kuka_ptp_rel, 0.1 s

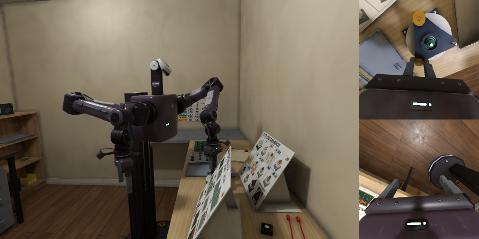R joints 70 137 -78 138 -78 8 -143, 162 -466 145, 0 0 -100, -84 55 0, 110. L joints 118 1 -124 104 -51 20 -4, 406 -25 101, 0 0 -100, -26 -97 0, 25. Torso joints 690. Base. Camera 753 -1120 545, -44 88 -15, 90 44 -3

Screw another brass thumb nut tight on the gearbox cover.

R: PTP_REL {A1 0.00, A2 -0.02, A3 -0.06, A4 -0.02, A5 0.04, A6 -0.04, A7 -0.01}
L: PTP_REL {A1 1.87, A2 -1.51, A3 -1.97, A4 0.24, A5 3.00, A6 1.18, A7 -11.10}
L: GRIP(0.0)
